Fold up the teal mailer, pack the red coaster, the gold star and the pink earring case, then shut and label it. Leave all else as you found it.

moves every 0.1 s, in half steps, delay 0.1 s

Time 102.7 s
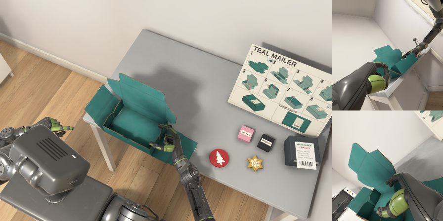C561 R494816394410505543542492590069t518506625i523589626m507589625r490541563l478540557e542798281 L394828402576561520441579484000t533427601i528390622m506461568r490463559l478463555e317801324

Lt487563512i495503502m499436542r497436555l494452551
Lt489545498m499448517r499438528l492431529
Lt494522495r500462505l496449505
Lm500490499r500484498l500478494
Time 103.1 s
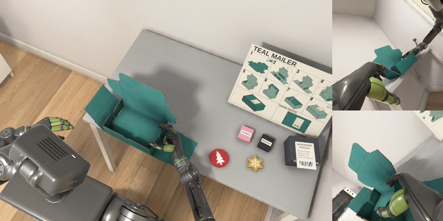C561 R494816394410505543542492590069t518506625i523589626m507589625r490541563l478540557e542797281 L394828402576561520441579484087t519501626i521394624m504404626r487411624l473423610e317801324

Lr500491499l500491496
hold
L503500505t500493501i500506501m500505500r500504499l500504502
Rt498500499 L525502524502504490500t500490501i500509501m500512500r500511500
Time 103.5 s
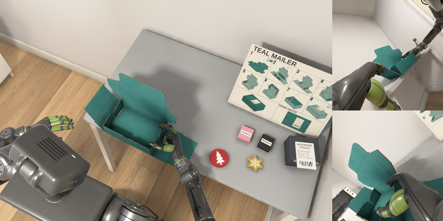C561 R494816394410505543542492590069t518506625i523589626m507589625r490541563l478540557e542797281 L394828402576561520441579484096t515512623i521394624m504394625r488394622l472397603e317801324

R502502500502500498500m499500500 L550504548504508481500i500508501m500512500r500511500l500507503
L560502561505510479500t499494500i500506500m500505500r500505500l500501500
R502504502502500498500t497498500r500500501l501499501 L558500560504508481500t499496500i500502500r500502500l500501501e542550575
L551496557503506488500t500491501i500505501m500501500
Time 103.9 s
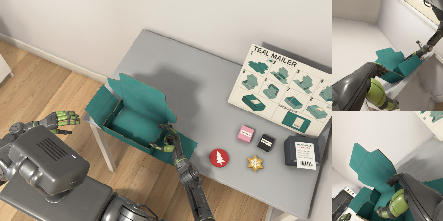C561 R494816394410505542542491590068t518507624i523589626m507590625r490541563l478540557e541798281 L403828410584552517450586489082t515501624i521404625m504406625r488405622l472405606e324811335

R502502500 L544492551t500499500i500501500
Rl500500501 L538484533500512502500i500501500
Rr500500501 L532480511501528506500t500504500
Rt497499500 L530478503500534510500
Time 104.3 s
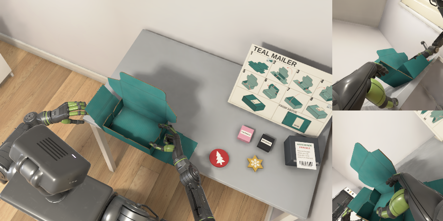C561 R494816394410505542542490590069t518505625i523589626m507590625r490541564l479539558e541798281 L413826420587547512453588493076t515498624i521407626m504406625r488406622l472405607e329816349

L530478503500534510500e501478578
L531478501502536509500e511480578
L533478501502536509500t497497500e522484575
L533484501502534509500t499499500e529488570
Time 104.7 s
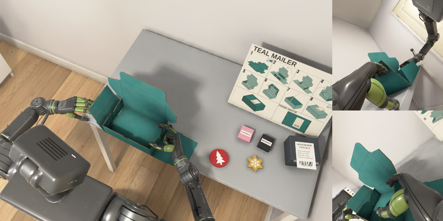C561 R494816394410505543542490590070t518505625i523589626m507590625r490541565l479539558e541798281 L420822420584553490447585507079t516501624i521407626m504406625r488406622l472405607e330812366

L531488501502534509500
L531488499504534509500
L531488499504534509500
L519492498503522507500
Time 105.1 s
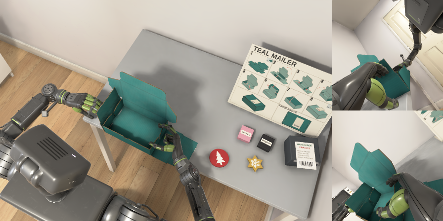C561 R494816394410505542542490590070t518505625i523589626m507590625r490541565l479539558e541798281 L427819419575559469446581523078t515500624i521407626m504406625r488406622l472405607e339809381

hold
hold
Li501499500
hold
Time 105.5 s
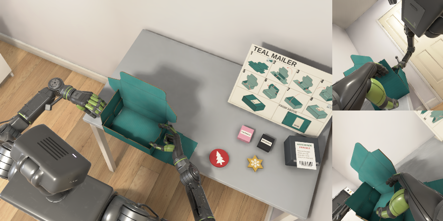C561 R494816394410505542542490590070t518505625i523589626m507590625r490541565l479539558e541798281 L429818419569562463446579529078t515500624i521407626m504406625r488406622l472405607e343808386

L500498498
L499496496i500499499
hold
hold
hold
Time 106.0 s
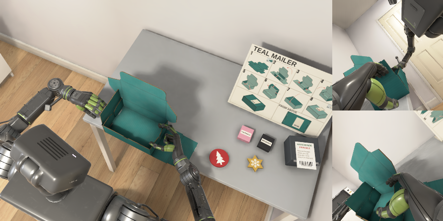C561 R494816394410505542542490590070t518505625i523589626m507590625r490541565l479539558e541798281 L429818419570562463446579529078t515500624i521407625m504406625r488406622l472405607e342808386

L524486487506500512500t500496500i500507500m500505500r500504500l500502501
L545474475512500521500t500488500i500515501m500512500r500511500l500509502
L547478474515500526500i500515501m500512500r500511500l500510502
L545492475514500528500t500489500i500512500m500512500r500511500l500512501
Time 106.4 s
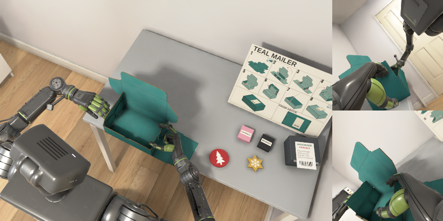C561 R494816394410505542542490590070t518505625i523589626m507590625r490541565l479539558e541798281 L433816416564568466440573532067t515496625i521414625m504413625r488410622l472408608e342807387

L537504480516500528500t500490500i500505500m500505500r500510500l500506500
Rt497501500 L530512484514500528500t500497500i500503500m500504501r500505500l500504500e506478526
L517510489508500518500t500498500m500503501r500505500l500504500
L503504497502500502500m500499501
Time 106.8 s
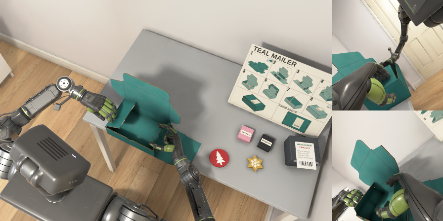C561 R494816394410505542542490590071t518504625i523589626m507590625r490541565l479539558e541798281 L441816412549583474426555539043t515483625i521426625m504424625r488423622l473420609e343802393

Rr500500499 L493500503493500486500t500493499i499504499m500499500
Rl500500499 L487496505487500476500t501487498i499507499m500502500
L487496505485500474500t501484497i499507498m500504499
L491496504490500481500t500503501i500496501m500500501
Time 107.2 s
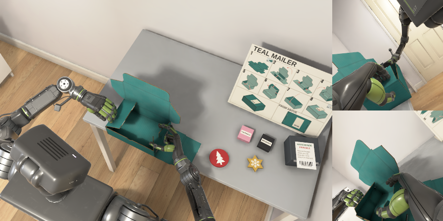C561 R495816394410505542542490590070t518504625i523589626m507590625r490541564l479539558e541798281 L440815413555579471431562537036t515478624i521429625m504425625r488425622l472423609e343804391

L500500500500500500500
L507504495510500519500i501494501m499497501
L510508494514500528500m499498501
L510514494515500532500t500501500i500499500m499498501
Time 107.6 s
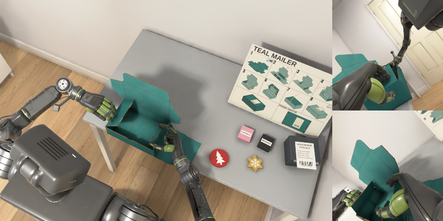C561 R495816394410505542542490590070t518504625i523589626m507590625r490540564l478539557e541798281 L440815413556578470432563537038t515480625i521426625m504427625r488425622l472423609e343804391

L510520494517500533500
L512524494517500533500
L510524494517500533500
L507520495518500531500
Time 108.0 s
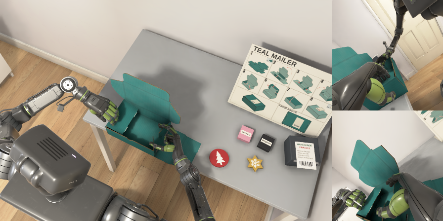C561 R495816394410505542542490590070t518505625i523589626m507590625r490540564l478539557e541798281 L441819412536592481419540543041t515480625i521425625m503424626r488425622l472423609e345800397

L503516497512500521500i500501500
Li500502500m501502500
Li500503500m501502500
Lm501503500
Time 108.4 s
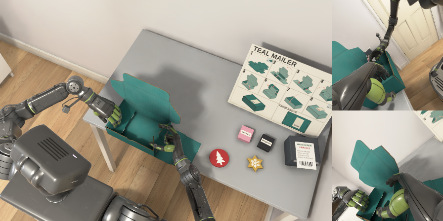C561 R495816394410505542542490590070t518505625i523589626m507590625r490540564l478539557e541798281 L442821411522597489415525546042t515480625i521424625m503424626r488425622l472423609e347797400

hold
Li500503500
hold
L496506501499500504500t500494500i500501500r500506500l500505500
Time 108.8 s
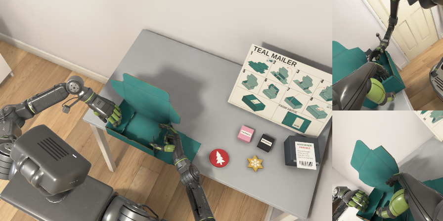C561 R495816394410505542542490590070t518505625i523589626m507590625r490540564l478539557e541798281 L443821412522597489415525546041t515480625i521425625m504425626r488425622l472423609e347797400

L498510500505500513500
L500516498513500524500m500501500r500502500l500505500
L501520496516500530500t500495500i500500499r500499499l500505500
L501522496514500530500t500495500i500500499l500505500
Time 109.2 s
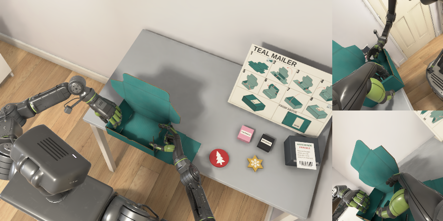C561 R495816394410505542542490590070t518505625i523589626m507590625r490540564l478539557e541798281 L443823412513599493413515546035t515475625i521425626m504425626r488428622l472428609e350796402

L500520500514500530500t500495500i501500500l500505500
L498516502514500528500t500495500i500499501l500505500
L495508503509500516500t500496500r500499500l500505500
L491504502t500495499l501500500
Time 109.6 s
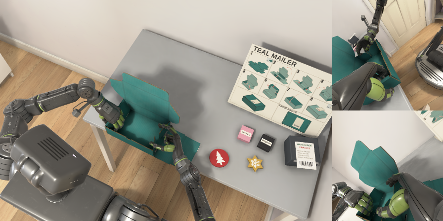C561 R495816394410505542542490590069t518506625i523589626m507589625r490540564l478539557e541798281 L442827412491600504412491547030t515469625i521424625m504425626r488427621l472434609e357794406

Rl501500501 L489504504t500495500l500499500
Rt497498500r500500501 L489502504500500500500
L491502502
L491502502t500496498i500504499m500503499l500495500e492494500
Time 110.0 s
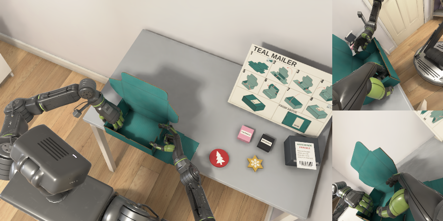C561 R495816394410505542542490590068t518506625i523589626m507589625r490540564l479539558e541798281 L441827412489599506412488547026t515464625i521423626m504424626r488426621l472433609e356793406

Rt497498499 Lt501483493i500512498m500507498r500502500
L494502501498500498500t503472486i500518496m500510497r500503500l500497500
Rt497499499 L494498501493500486500t504469484i499519496m500511497r500504500
L491496502485500474500r500504499l500501500
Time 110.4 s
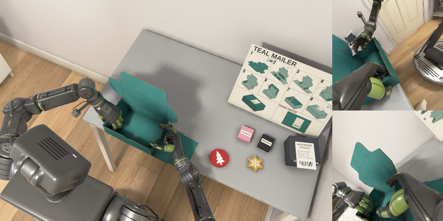C561 R495816394410505542542490590069t518506625i523589626m507589625r491540565l479539558e541798281 L440827413490599505412489547021t515462624i521426625m504426625r488427621l472429609e355793406

L491494502482500469500t504472486r500505499
L495492503482498469500r500505499
L498494502487498475500t503479490i500516496m500509498r500505499l500501500
L500496500493500484500t502484492i500515495r500503500l500503500
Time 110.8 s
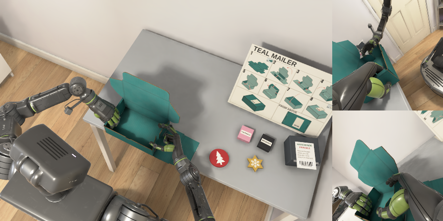C561 R494816394410505542542490590070t518505624i523589626m507590625r491540565l479539558e541798281 L439827413511599494412513547003t516450619i520432625m504431624r488431621l472429610e348795401

L500496500496500491500l500503500
Lm500506498
Lr500503500
hold
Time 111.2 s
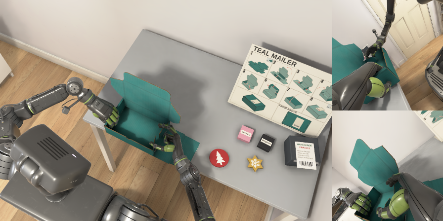C561 R495816394410505542542490590070t518505624i523589626m507590625r491540565l479539558e541798281 L439827413518598490414520547003t516451620i521433624m504433624r487432621l472430609e346796400

Lr500503499l501503499
hold
L500496500500498500500t501487494i500511497m501504498l500502500
L505496495503498505500t500496498i500504499m500502499r500501500l500500501
L512496492506498512500t500501500i500499500m500499500r500499500l500498501
L516496491507498514500t500503500i500497500m499497500r500496500l500496500
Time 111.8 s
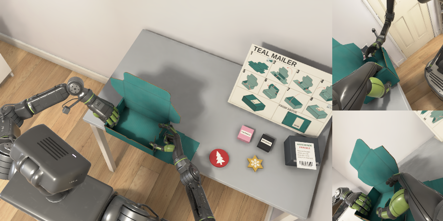C561 R495816394410505542542490590070t518505624i523589626m507590625r491540565l479539558e541798281 L440827413516598491413518547004t516452620i521433625m504433624r487432621l472430609e347796400

L515498489509498516500t500502500i500496500m500496500l500497500
L515498489509498516500i500498500m500498500r500499500l499500500
L514492491509500514500i500503500m500503500r500502500
L511466496t500495498i500506500
